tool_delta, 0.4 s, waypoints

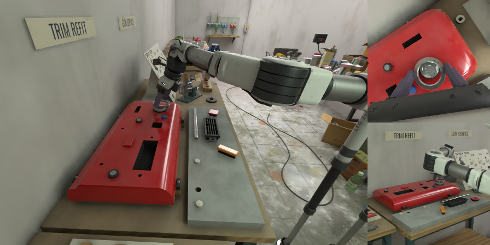R -87 313 702, -38 92 14, 34 0 94, 72. Base. Camera 1275, 1 51 86, 100 -3 0

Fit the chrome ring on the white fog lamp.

R503500504500500500490
